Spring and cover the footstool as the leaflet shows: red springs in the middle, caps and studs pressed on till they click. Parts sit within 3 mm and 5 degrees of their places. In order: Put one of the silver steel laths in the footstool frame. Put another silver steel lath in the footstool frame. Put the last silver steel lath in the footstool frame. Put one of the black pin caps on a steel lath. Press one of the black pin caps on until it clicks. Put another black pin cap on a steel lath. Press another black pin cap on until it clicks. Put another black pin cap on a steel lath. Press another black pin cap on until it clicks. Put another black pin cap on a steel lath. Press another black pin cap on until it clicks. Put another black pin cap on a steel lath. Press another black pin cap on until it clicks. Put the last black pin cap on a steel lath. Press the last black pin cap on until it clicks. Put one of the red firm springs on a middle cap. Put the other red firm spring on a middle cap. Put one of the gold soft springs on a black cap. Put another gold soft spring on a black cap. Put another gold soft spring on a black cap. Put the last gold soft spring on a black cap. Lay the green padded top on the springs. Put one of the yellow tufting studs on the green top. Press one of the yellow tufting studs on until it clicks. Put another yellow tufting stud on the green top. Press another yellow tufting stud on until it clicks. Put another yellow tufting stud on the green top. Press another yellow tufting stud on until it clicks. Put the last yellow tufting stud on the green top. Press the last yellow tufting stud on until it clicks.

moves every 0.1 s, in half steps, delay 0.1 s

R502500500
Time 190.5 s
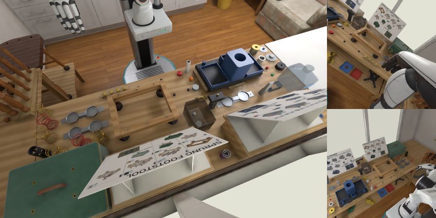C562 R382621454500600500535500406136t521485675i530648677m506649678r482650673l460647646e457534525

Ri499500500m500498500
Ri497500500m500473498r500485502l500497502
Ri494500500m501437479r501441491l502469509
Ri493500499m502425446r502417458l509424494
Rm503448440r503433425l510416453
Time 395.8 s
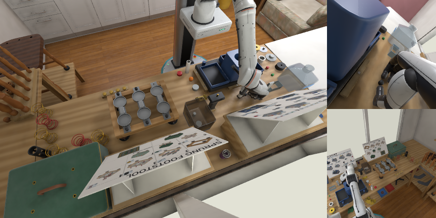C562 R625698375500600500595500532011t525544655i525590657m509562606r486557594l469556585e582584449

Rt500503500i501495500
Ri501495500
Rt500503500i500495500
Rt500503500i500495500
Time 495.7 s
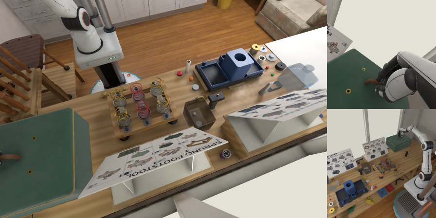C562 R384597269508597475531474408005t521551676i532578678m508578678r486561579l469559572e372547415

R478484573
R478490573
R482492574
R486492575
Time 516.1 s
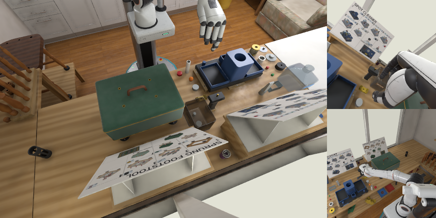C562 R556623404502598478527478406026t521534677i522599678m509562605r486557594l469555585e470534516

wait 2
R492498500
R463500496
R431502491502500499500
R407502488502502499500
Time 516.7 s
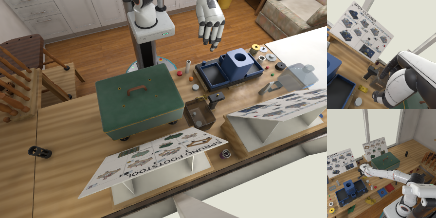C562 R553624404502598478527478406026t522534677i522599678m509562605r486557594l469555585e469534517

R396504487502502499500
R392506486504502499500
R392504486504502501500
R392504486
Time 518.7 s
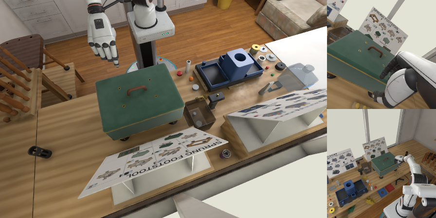C562 R437630388502599488522488403026t522534677i522599678m509562605r486557594l469555585e463534514

R402536487503502503500
R414552490503502503500
R424566491502502501500
R439582493
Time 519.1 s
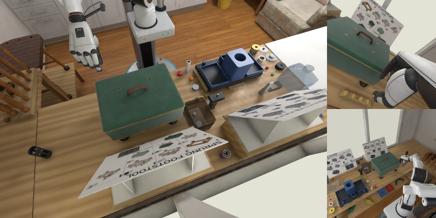C562 R416638385502600490520490403026t522534677i522599678m509562605r486557594l469555585e454537502

R455594495501502502500
R474600497501504504500
R485602500501504504500
R496598501502502501500
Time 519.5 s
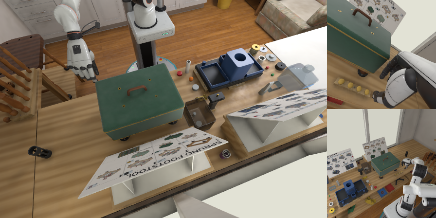C562 R405658384502600492519492402026t522534677i522599678m509562605r486557594l469555585e444542490

R501592502
R504574501501502502500
R505556503
R505528503
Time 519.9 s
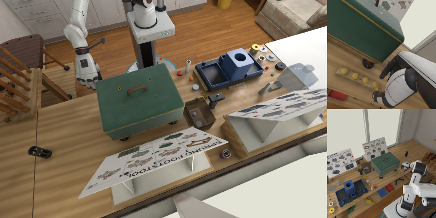C562 R404679384502600494518494402026t522534677i522599678m509562605r486557594l469555585e437548481

hold
R502498501
hold
hold
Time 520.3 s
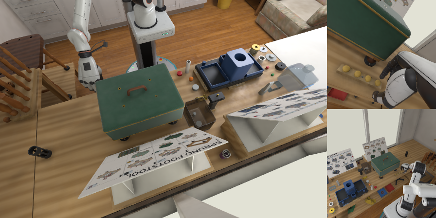C562 R404682384501600494518494402026t522534677i522599678m509562605r486557594l469555585e436550479

hold
R502498501
R505498503
hold
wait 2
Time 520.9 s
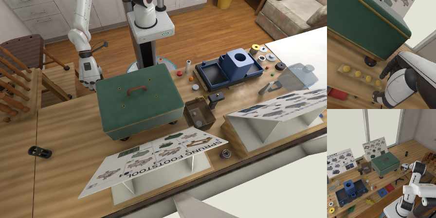C562 R405682384501600494518494402026t522534677i522599678m509562605r486557594l469555585e436549480

R499508490
R498518478501500502500
R497522482
R500520494
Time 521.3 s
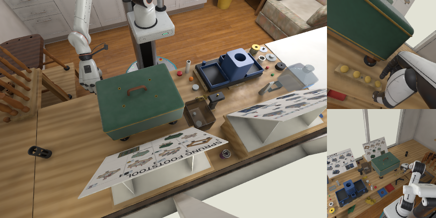C562 R404685381501600495518495402026t522534677i522599678m509562605r486557594l469555585e435551477

R500516500
R501510502
R501504502
hold
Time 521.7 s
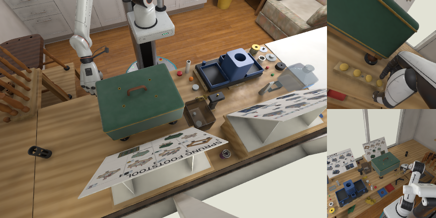C562 R404689380501600495518495402026t522534677i522599678m509562605r486557594l469555585e434553475

hold
hold
R502498499t500507500i500496501
R501498498i500491501
R503498497t500507500i500495500
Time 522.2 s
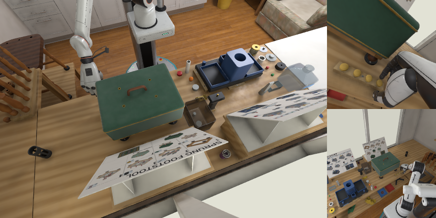C562 R404689380501600494518494402021t522537677i522597678m509562605r486557594l469555585e434553475

R503498497t500502499i500497499
R501498498t500505499i500495499m500500499r499500498l501500498
R501498498t500501500i500498500m500499500r499500500l501500500
Rt500502500i500498500l501500500
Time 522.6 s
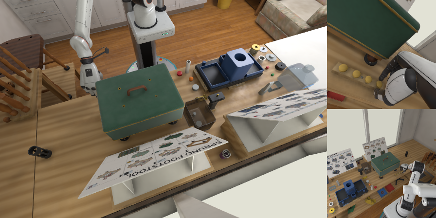C562 R404689379501600494518494402011t522543676i522590678m509562605r486557593l470555584e434554474

Rt499499500i499501500m500500501r500500501l500500501
R501498502t500502500i500498500
Rt500504500i500496500
hold
Rt499499500i500495500
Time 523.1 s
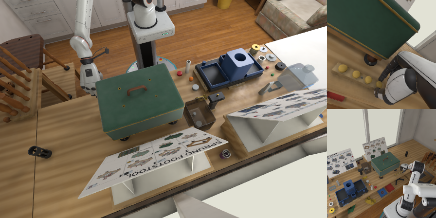C562 R404689379501600494518494402008t522545677i522588678m509562606r486557594l469555585e434554474

Rt500502499i500498499m500500499l501500499
Rt501507498i501495498m500500496r500501496l501501497
R501498502m500499495r500500496l501501496
Rm500500495r500500496l501501496
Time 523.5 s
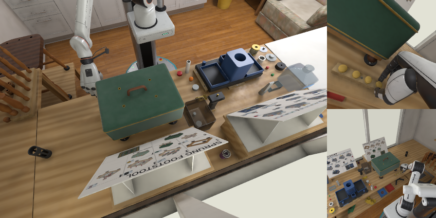C562 R404689379501600494518494402007t522546676i522586678m509562603r486557591l470556583e434554474

R501496502m500500495r500500496l501501496
R501494502m500500496r500501496
R502492501m500500496r500501496l500501497
R502490501m500500496r500501496l500501497
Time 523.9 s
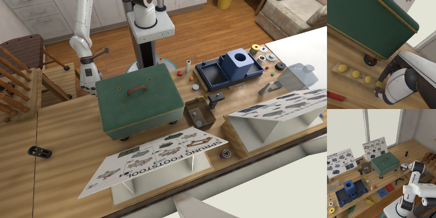C562 R404688379501600494518494402007t522546676i522586678m509562598r486557587l470557578e434554474

R501486502m500500496l500501497
R500484500m500501497r500502498
R501482502
R500476508m500501499r499502499l500500499
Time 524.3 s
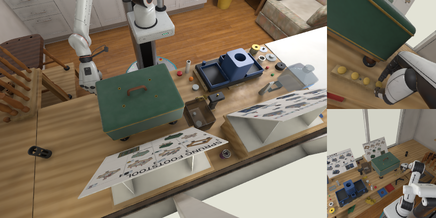C562 R404686379501600494518494402007t522546676i522586678m509563593r486559583l469558575e435552475

R500468513
R497460518
R497454520
R500442515
